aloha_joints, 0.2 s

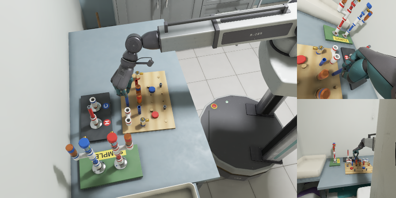R joints -13 85 186 31 -64 -61, 728 251 936, 0 -2 -100, 42 91 -2, 7, tips 15 36 121, 23 59 122, 6 57 123, -8 30 67, -17 31 60. Torso joints 702. Base. Camera 535 835 1803, 9 -54 -84, -99 -13 -2
[-0.223, 1.475, 0.186, 0.540, -1.118, -1.064, 0.08, 0.015, 0.036, 0.121, 0.023, 0.059, 0.122, 0.006, 0.057, 0.123, -0.008, 0.030, 0.067, -0.017, 0.031, 0.060, 0.702, 0.000, 0.000, 0.000]

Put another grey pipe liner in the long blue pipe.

[-0.222, 1.474, 0.187, 0.540, -1.118, -1.066, 0.00, 0.015, 0.038, 0.121, 0.023, 0.059, 0.122, 0.006, 0.056, 0.122, -0.008, 0.030, 0.066, -0.017, 0.031, 0.061, 0.702, 0.000, 0.000, 0.000]
